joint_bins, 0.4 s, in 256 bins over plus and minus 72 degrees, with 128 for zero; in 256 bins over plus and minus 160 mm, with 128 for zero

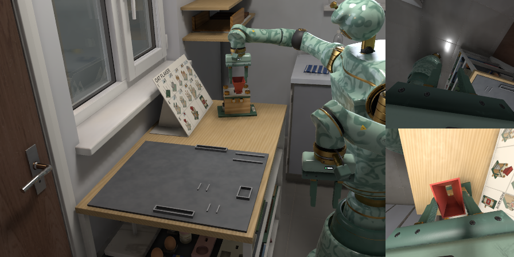R joints 116 75 -97 91 -127 122 63, 473 -484 202, -1 0 -100, 100 2 -1, 57. L joints 106 100 -80 125 146 -131 -26, 322 459 208, -1 0 -100, 99 -17 -1, 38. Torso joints 265. Base. Camera 567 1229 772, 7 -90 -43, -100 -5 -5

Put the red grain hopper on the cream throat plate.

130 129 125 99 123 130 93 108 128 128 128 128 128 128 128 89 128 128 128 128
